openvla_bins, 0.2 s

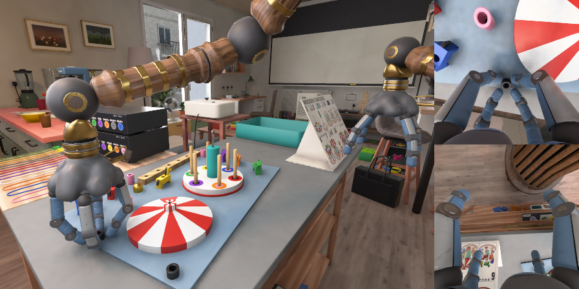R 518 14 714, 1 96 28, -100 1 -3, 195, tips 0 -110 179, 109 0 179, 0 109 179, -109 0 179. L -259 191 491, 0 96 28, 93 -10 35, 33, tips 0 26 178, 26 0 179, 0 -26 179, -26 0 179. Base. Camera 346, 0 -96 -28

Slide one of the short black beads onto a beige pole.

128 128 128 128 128 128 255 128 128 128 128 128 128 128 128 128 128 128 128 128 128 128 129 128 128 42 128 128 128 127 128 128 128 129 128 130 128 128 128 128 128
